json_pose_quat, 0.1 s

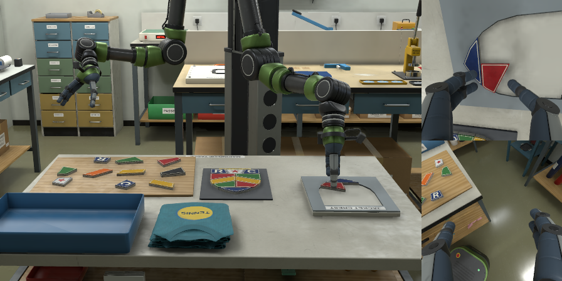R 542 -149 998, 54 36 -76, 52 -85 -2, 126, tips 0 -75 146, 12 74 147, -12 74 147. L 80 725 899, -13 -8 -99, 61 78 -14, 52, tips 0 37 145, 12 -34 147, -12 -32 145. Base. Camera 1111 1886 1435, -46 -84 -27, -87 48 0
{"right": {"position": [0.542, -0.149, 0.998], "rotation": [0.105, -0.904, -0.252, -0.331], "gripper": 0.126, "thumb": [0.000, -0.075, 0.146], "index": [0.012, 0.074, 0.147], "middle": [-0.012, 0.074, 0.147]}, "left": {"position": [0.080, 0.725, 0.899], "rotation": [0.050, -0.329, -0.941, 0.058], "gripper": 0.052, "thumb": [0.000, 0.037, 0.145], "index": [0.012, -0.034, 0.147], "middle": [-0.012, -0.032, 0.145]}, "base": [0.000, 0.000, 0.000]}

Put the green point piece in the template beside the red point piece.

{"right": {"position": [0.542, -0.150, 0.998], "rotation": [0.106, -0.903, -0.251, -0.331]}, "left": {"position": [0.115, 0.706, 0.934], "rotation": [0.046, -0.379, -0.924, -0.014], "thumb": [0.000, 0.036, 0.145], "middle": [-0.012, -0.033, 0.146]}}
